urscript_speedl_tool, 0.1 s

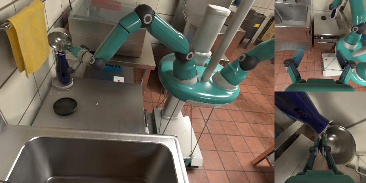R -280 480 812, -75 15 65, -52 -73 -43, 7. L 634 286 472, -84 54 7, 4 -8 100, 96. Camera 710, 12 66 74, 98 -17 0

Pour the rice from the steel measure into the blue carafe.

speedl(in_tool([-0.006, 0.003, 0.001, 0.19, 0.08, -0.10]), a=5) # right
rq_move(255) # right
speedl(in_tool([0.000, 0.000, 0.000, 0.00, 0.00, 0.00]), a=5) # left
rq_move(0) # left
